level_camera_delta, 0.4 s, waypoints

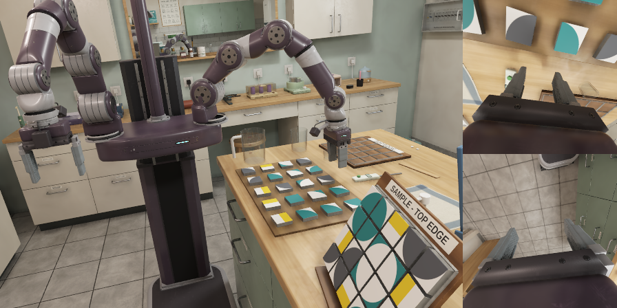R -444 283 721, 0 100 0, 97 0 22, 94. L 329 460 1058, 6 100 2, -23 -1 97, 54. Base. Camera 515, -3 35 93, 100 9 0

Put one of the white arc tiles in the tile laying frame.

R500500500500500500500 L369508425500501498499 B500500500
